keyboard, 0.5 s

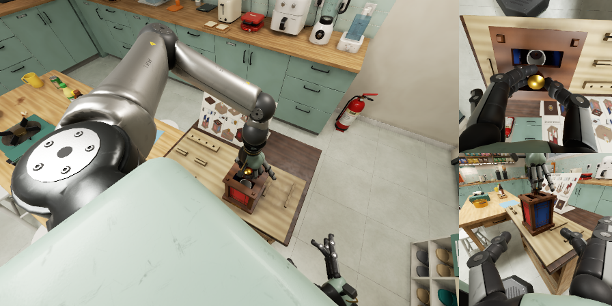R 230 639 56, -50 14 86, 87 0 50, 85, tips 0 -52 145, 23 100 131, 0 50 147, -23 100 131. L 74 624 341, 0 100 0, -84 0 55, 22, tips 0 21 144, 23 -6 145, 0 -19 146, -23 -97 134. Base. Head 42 55. Camera 854, 0 83 57, 100 0 0

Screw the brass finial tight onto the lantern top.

L> d2 s7 e60 x15 thumb 0 -1 0 middle 0 2 -1 ring 0 8 6
